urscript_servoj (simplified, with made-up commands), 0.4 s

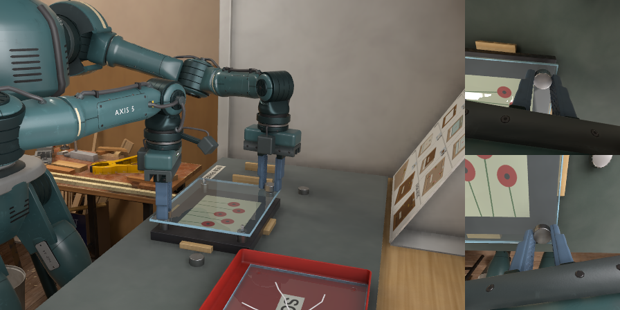R joints 74 30 -83 103 77 -92 57, 431 -92 69, -1 0 -100, 25 -97 0, 24. L joints 72 16 -68 61 66 -96 -57, 580 119 68, 0 1 -100, 99 -13 0, 24. Torso joints 418. Base. Camera 810 -882 431, -29 91 -28, 95 31 2
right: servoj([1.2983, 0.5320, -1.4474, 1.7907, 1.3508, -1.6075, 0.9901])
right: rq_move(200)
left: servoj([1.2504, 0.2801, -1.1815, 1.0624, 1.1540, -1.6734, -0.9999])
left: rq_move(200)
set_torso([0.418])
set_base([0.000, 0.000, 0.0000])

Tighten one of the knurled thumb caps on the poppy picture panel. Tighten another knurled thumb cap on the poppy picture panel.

right: servoj([1.2375, 0.5255, -1.3717, 1.7930, 1.3065, -1.6573, 1.9357])
right: rq_move(255)
left: servoj([1.2955, 0.2946, -1.2699, 1.0549, 1.2381, -1.6371, -1.9489])
left: rq_move(255)
set_base([0.000, 0.000, -0.0002])
